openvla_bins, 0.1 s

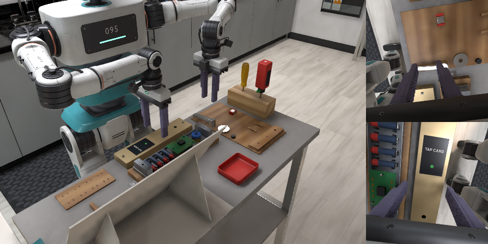R -96 22 1095, 2 83 55, -70 -38 60, 83. L 102 -99 1207, 2 83 56, 71 38 -59, 39. Base. Camera 696, -2 -83 -55

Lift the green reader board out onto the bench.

142 128 118 128 128 128 98 128 128 128 128 128 128 77 128 128 128
